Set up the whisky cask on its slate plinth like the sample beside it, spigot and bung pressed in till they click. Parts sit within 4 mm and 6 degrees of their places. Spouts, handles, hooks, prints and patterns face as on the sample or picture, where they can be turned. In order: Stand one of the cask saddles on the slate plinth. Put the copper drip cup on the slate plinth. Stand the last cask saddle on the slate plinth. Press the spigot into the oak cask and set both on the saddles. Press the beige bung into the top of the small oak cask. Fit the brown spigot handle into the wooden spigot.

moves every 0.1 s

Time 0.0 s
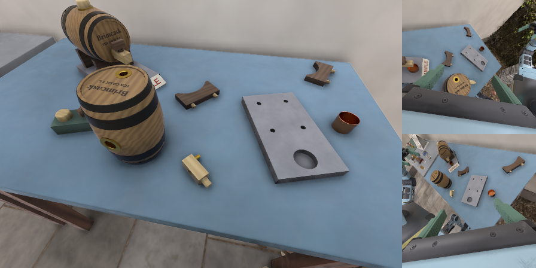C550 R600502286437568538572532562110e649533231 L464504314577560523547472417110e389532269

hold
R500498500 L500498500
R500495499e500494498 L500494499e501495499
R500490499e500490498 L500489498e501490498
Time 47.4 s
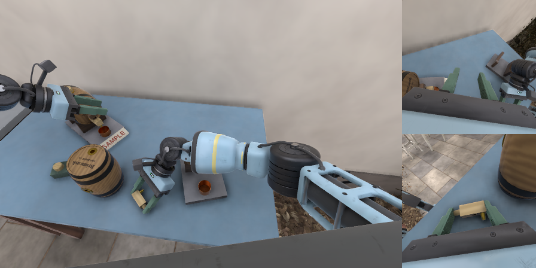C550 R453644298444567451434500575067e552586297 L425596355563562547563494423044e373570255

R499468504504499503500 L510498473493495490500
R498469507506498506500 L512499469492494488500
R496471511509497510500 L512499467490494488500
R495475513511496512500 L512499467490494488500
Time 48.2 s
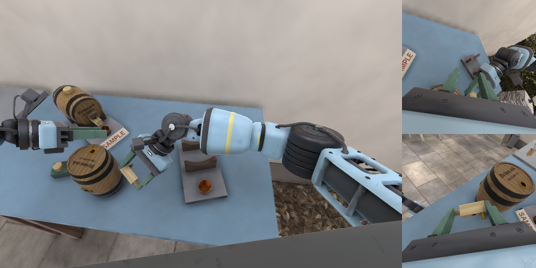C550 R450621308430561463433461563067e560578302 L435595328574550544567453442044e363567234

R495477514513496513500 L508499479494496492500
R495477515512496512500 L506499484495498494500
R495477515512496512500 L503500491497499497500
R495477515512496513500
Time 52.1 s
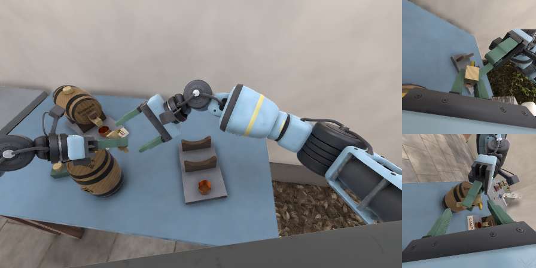C550 R455595325413543474451419531082e570578303 L449600326576546546565444448021e365572236

R528488520494505496500
R529488526491507495500 L496496498501498502500
R531489530489509494500e518483505 L488489495503495507500
R532488532488510494500 L481483492504493511500
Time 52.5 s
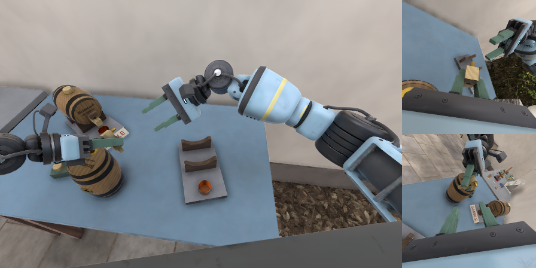C550 R469589337414546478449429548046e578572304 L445597324570550551571450450021e364569234

R532489533488511493500 L478480489504491513500
R533489533488511493500 L475482488504490514500
R533489532489510493500 L474488488504489514500
R533489533489510493500 L474496488505489514500
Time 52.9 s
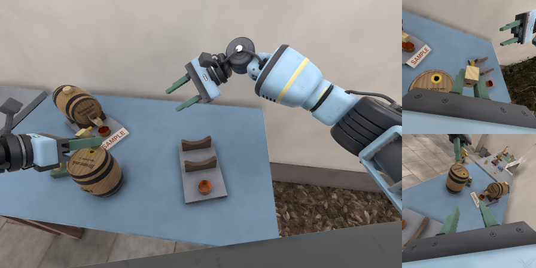C550 R484584351416552483452444568046e583565305 L434590319550558564587470460021e359558226

R532488533488510493500 L474505488505489515500
R530489530488510493500 L475513489504490514500
R528490528490509494500 L476517490504490513500
R523492524492508495500 L479517490504491512500
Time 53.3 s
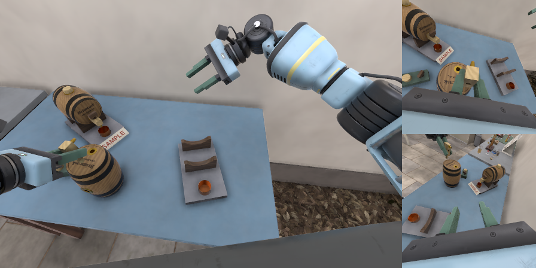C550 R497579364419557486459461582046e583557307 L423596314527562574596491473021e357553218

R518494518494506496500 L483514492504493510500
R511496511496504497500 L489509495502495506500
R505499505
L499500500500500501500
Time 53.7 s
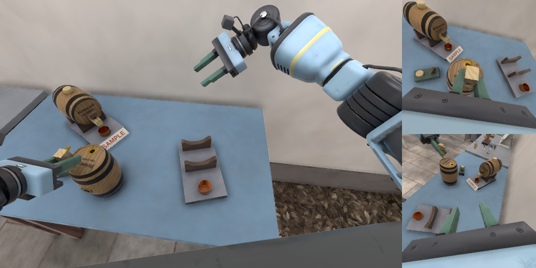C550 R501578368420559487461467586046e582553308 L419599312517562577598499478021e357552216

hold
L500500500
hold
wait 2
L502501512
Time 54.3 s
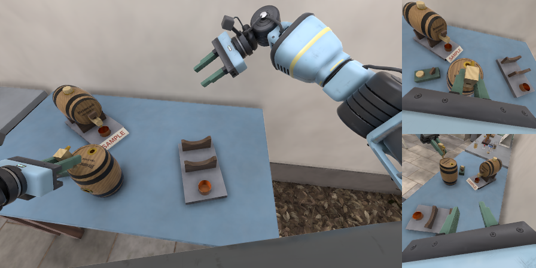C550 R501578368420559487461467586046e582554308 L419599313517562577598500478021e357552216

L504503523e504517521
L504504529500499500500e505519525
L504503528
L504504521
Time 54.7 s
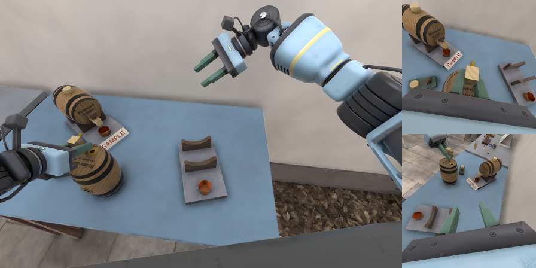C550 R501578368420559487461467586046e582554308 L422601325517562577598500478021e360561226

L503503515
L501504508
L500505503
L500506500
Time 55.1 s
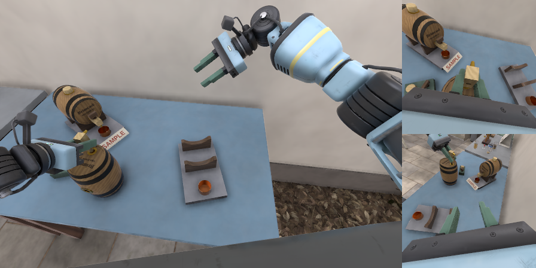C550 R501578368420559487461467586046e582554308 L422603328517562577598500479021e361564229

L500505500
L500505500
L500505500
L499504500
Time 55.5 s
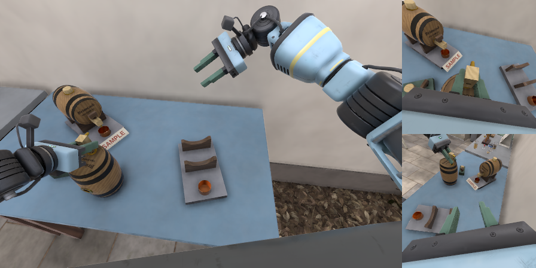C550 R501578368420559487461467586046e582554308 L422605328517561577598500478021e361565229

hold
hold
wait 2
L499505499
L499509499498500500500
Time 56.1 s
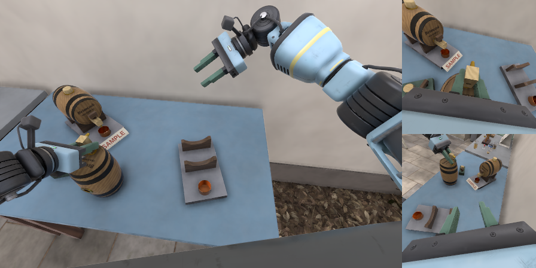C550 R501578368420559487461467586046e582554308 L422607328517562577598500478021e361565229

L499512499497499500500
L498512498497499500500
L498517498
L497521498495499501500
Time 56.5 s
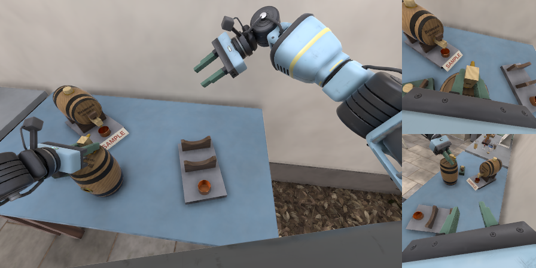C550 R501578368420559487462467586046e581554309 L421607329516561577598501479021e361566230

L497521497494499500500
hold
hold
hold
L497516498495499499500
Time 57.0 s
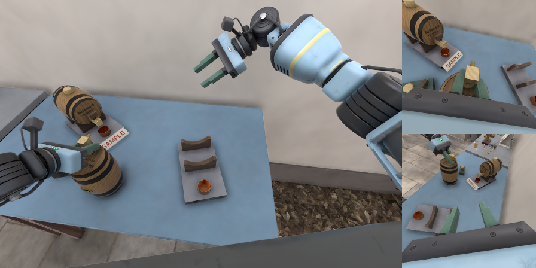C550 R501579368420559487462467586046e581554309 L421607329516561577598501479021e361567230

L498511499497500499500
L499506499498500499500
R499499500499501500500 L499499500499500499500
R504499493497504499500 L499489500
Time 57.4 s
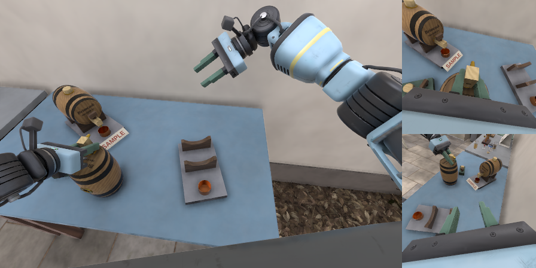C550 R501578368420559487462467587046e582554308 L422607328517561577598501479021e361566229

R510499486496507498500 L500478499
R516499479494510497500 L503470499501501501500
R519500475492513497500 L505473499501503503500e498488504
R518501473491514497500e542495483 L508481499500505506500
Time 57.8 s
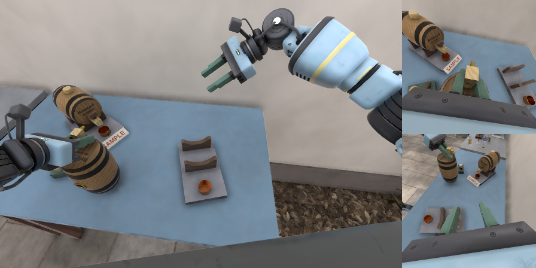C550 R507578360421562494475477594046e598554303 L423597328517561577597502477021e361562230

R518502473491513497500 L511490498500508508500
R518500474492513497500 L516499497500511510500
R518501474492513497500 L519504497500513513500
R517500475492512497500 L520506497500513514500
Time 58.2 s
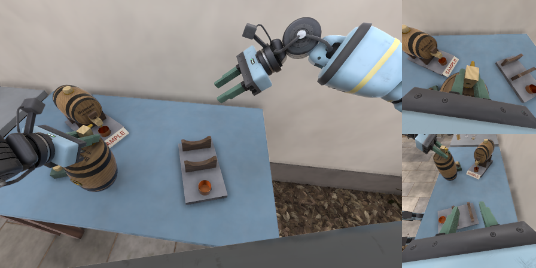C550 R515578348424565502494490599046e613551295 L429596327519564574591517462021e362563234

R516501478492511498500 L519506497500513514500
R513501483494509498500 L519506497500513514500
R509501487495507498500 L520507497500514514500
R505500492 L520506497500514514500
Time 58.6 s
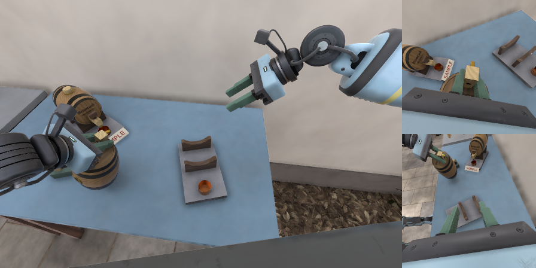C550 R520578340427568507508499600046e621549289 L438599326520568570576535445021e365566242

L519506497500513514500
L519507497500513514500
L519507497501513514500
L518506497501513514500
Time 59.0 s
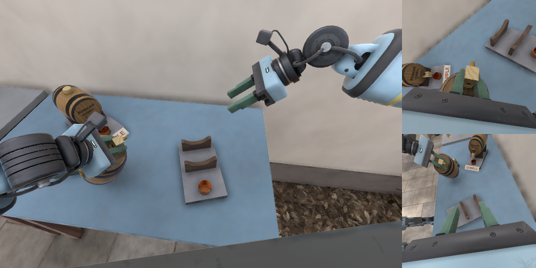C550 R521578339427568507509500600046e622549288 L446602325519572567554549432021e370569249

L519506496500513514500
L519506497500513514500e512499520
L519506497500514515500e513498521
L518506497500513515500e514500521
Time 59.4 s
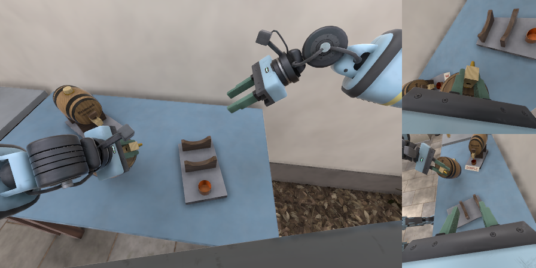C550 R521578340427568507509500600046e622549288 L455605324518576563528558423021e375569258

L518507497500513515500e515502521
R500500500 L518505497501513515500e515500520
L518506497501513514500e516498520
L519506497501513514500
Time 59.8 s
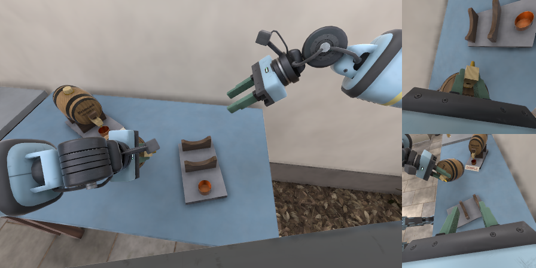C550 R521578340427568507509500600046e621549288 L463609322514579560499561421021e382569267

L519506497500513515500
L518505497501513515500
L518506497501514515500
L518506497501514515500
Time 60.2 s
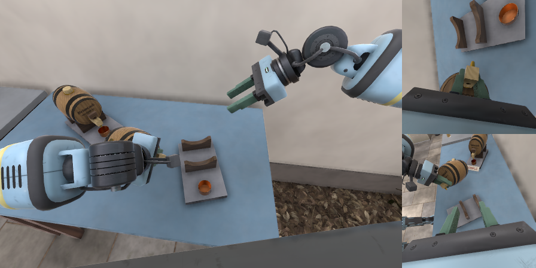C550 R521578339427568507509500600046e621549288 L471612321509581558470558424021e391569275

L518505497501513515500
L518505497501513514500
L519505497501513514500
L518505497501513515500
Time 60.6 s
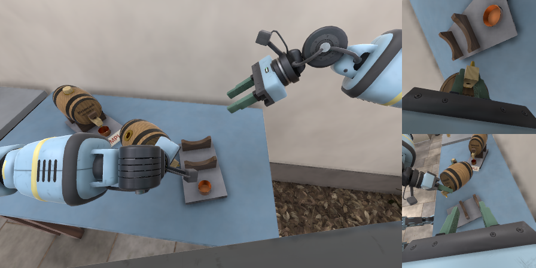C550 R521578339427568507509500600046e621549288 L479615320504582557444549433021e401567282

L518505497501513515500
L518505498501513515500
L519505498501514514500
L518505497502514514500
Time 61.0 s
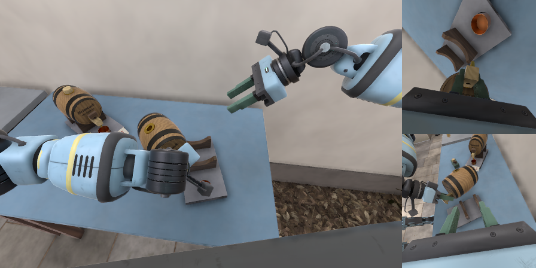C550 R521578339427568507509500600046e621549288 L487618319499583556422534447021e412565288

L517505497502513514500
L518505497502513514500
L519504498502513514500
L518504498502513514500
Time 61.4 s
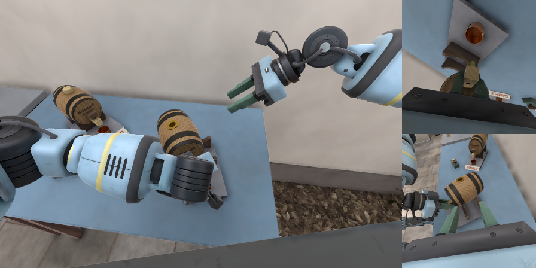C550 R521578339427568507509500600046e621549288 L495620318493581558408517465021e424562292

L517504498502512513500
L515503498502510511500
L512503498501508509500
L506501499501505505500
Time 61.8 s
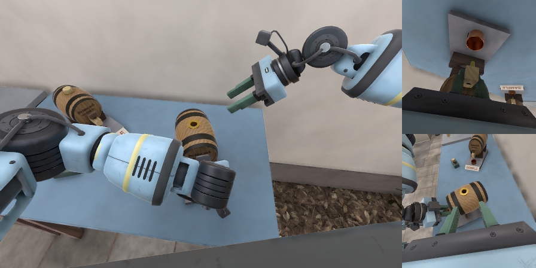C550 R521578339427568507509500600046e621549288 L502623318489580559402501481021e434560294

L501499500502502502500
hold
L500498500
L501498500503500500500
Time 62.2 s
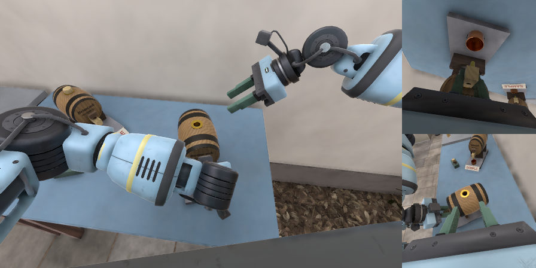C550 R521578339427568507509500600046e622549288 L502623318489580559402499483021e435560294

hold
hold
hold
L499504502501500500500
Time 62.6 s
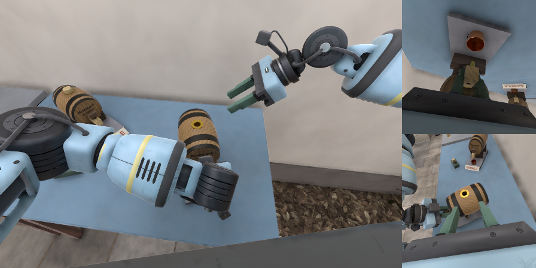C550 R521578339427568507509500600046e621549288 L502623318489579560402500483021e435560294

L499510504500500500500
L499512503
L500511501
L500509500
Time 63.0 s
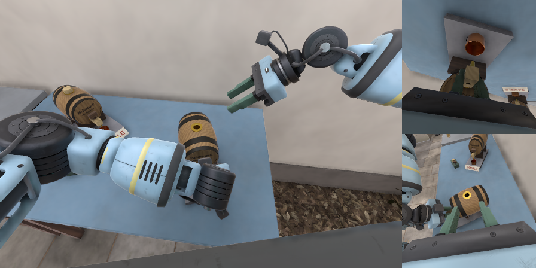C550 R521578339427568507509500600046e621549288 L502628319489580559402500483021e435562294

L500507500
L501505500
L501504500
L500502500
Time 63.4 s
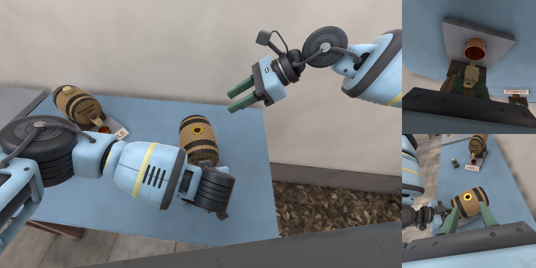C550 R521578339427568507509500600046e621549288 L502631319489580560401500483021e436564293

hold
hold
L500499500502500500500
hold
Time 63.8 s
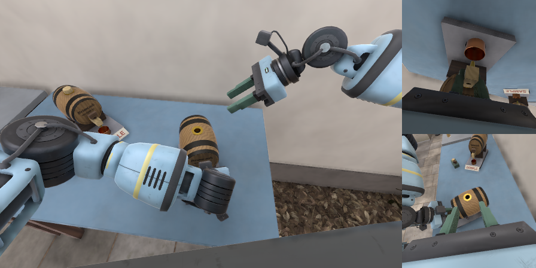C550 R521579339427568507509500600046e621549288 L502631319489579560401499483021e436564293

L500499500501500500500
hold
L500499499502500500500
hold
hold
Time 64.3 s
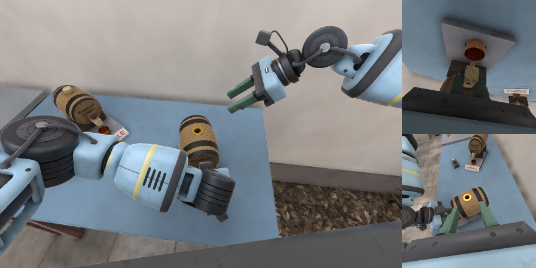C550 R521578339427568507509500600046e621549288 L502631319489579561401500483021e436564293

hold
L500500500499500500515
hold
hold
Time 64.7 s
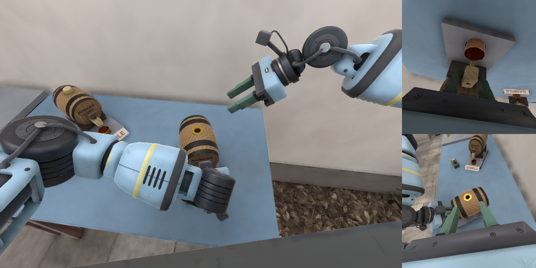C550 R521578339427568507509500600046e621549288 L502631319489579560401499483036e436564294

L500500500501500500500
L500498499
L501489493499499500500
L502479487
